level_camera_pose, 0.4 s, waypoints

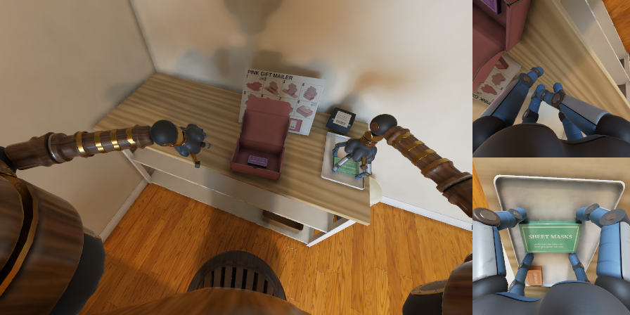R 557 786 502, 0 100 0, -44 0 90, 132, tips 0 -76 179, 76 0 179, 0 76 179, -76 0 179. L -164 660 537, 21 83 52, -30 56 -77, 0, tips 0 -28 160, 32 -5 189, -1 -36 190, -25 -4 188. Base. Head 8 55. Camera 1608, 0 82 57, 100 0 0
R639696376500600500456500590132t500500500i500500500m500500500r500500500 L459665384521583552470556423000t500500500i500500500m500500500r500500500 B500500500 E500500

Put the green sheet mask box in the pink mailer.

R639697376500600500456500590103t500518500i485500500m501485500r515500500 Lt500499499m500502500r492500501 E501500
